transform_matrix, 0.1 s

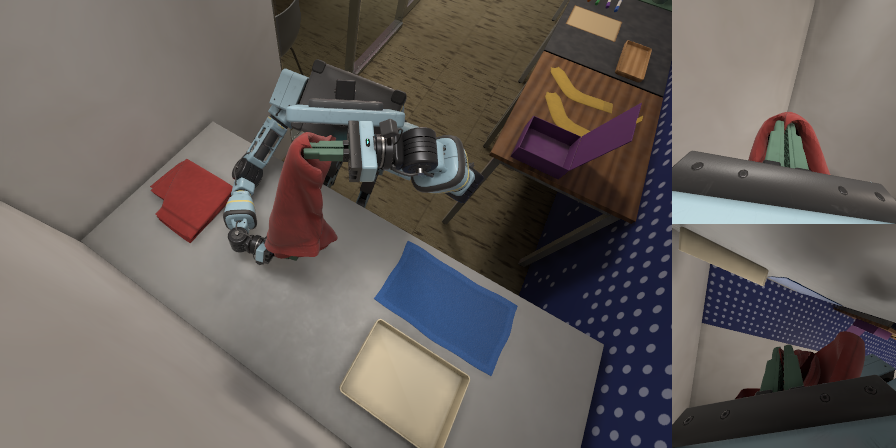R 607 51 899, -18 98 1, -80 -14 -58, 3. L 554 107 1444, 47 -88 0, -88 -47 -1, 3. Base. Camera 870 302 1907, -40 -16 -90, -45 89 4
right matrix: 0.570 -0.801 -0.181 0.607 0.112 -0.142 0.984 0.051 -0.814 -0.581 0.008 0.899; gripper: 0.003
left matrix: -0.008 -0.880 0.475 0.554 0.001 -0.475 -0.880 0.107 1.000 -0.007 0.005 1.444; gripper: 0.003
base: 0.000 0.000 0.000

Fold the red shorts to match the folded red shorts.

right matrix: 0.573 -0.799 -0.181 0.606 0.112 -0.143 0.983 0.050 -0.812 -0.584 0.007 0.900
left matrix: -0.009 -0.881 0.474 0.554 0.005 -0.474 -0.881 0.107 1.000 -0.006 0.009 1.445; gripper: 0.000
